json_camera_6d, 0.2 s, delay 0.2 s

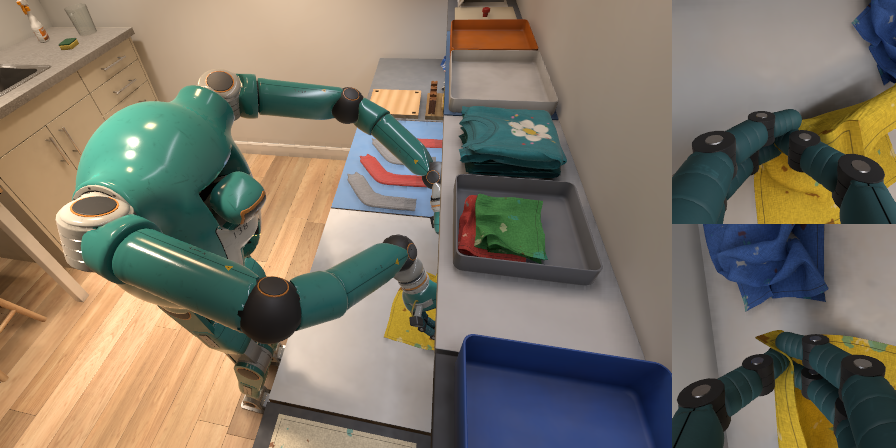R 238 237 824, 50 77 39, -81 26 53, 0, tips 0 -4 145, 12 3 146, -12 3 148. L 313 103 975, 25 96 10, -67 24 -70, 0, tips 0 0 145, 12 3 145, -12 -7 148. Base. Camera 877, -7 -70 -71
{"right": {"position": [0.238, 0.237, 0.824], "rotation": [-0.305, 0.581, -0.755, -0.809, 0.260, 0.527], "gripper": 0.000, "thumb": [0.000, -0.004, 0.145], "index": [0.012, 0.003, 0.146], "middle": [-0.012, 0.003, 0.148]}, "left": {"position": [0.313, 0.103, 0.975], "rotation": [0.699, -0.109, -0.707, -0.671, 0.242, -0.701], "gripper": 0.000, "thumb": [0.000, 0.000, 0.145], "index": [0.012, 0.003, 0.145], "middle": [-0.012, -0.007, 0.148]}, "base": [0.000, 0.000, 0.000]}

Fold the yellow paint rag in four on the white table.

{"right": {"position": [0.239, 0.237, 0.823], "rotation": [-0.306, 0.580, -0.755, -0.808, 0.261, 0.528], "gripper": 0.000, "thumb": [0.000, 0.025, 0.126], "index": [0.012, -0.021, 0.133], "middle": [-0.012, -0.023, 0.132]}, "left": {"position": [0.316, 0.104, 0.973], "rotation": [0.698, -0.110, -0.707, -0.671, 0.243, -0.701], "gripper": 0.000, "thumb": [0.000, -0.017, 0.134], "index": [0.012, 0.014, 0.139], "middle": [-0.012, 0.011, 0.139]}, "base": [0.000, 0.000, 0.000]}
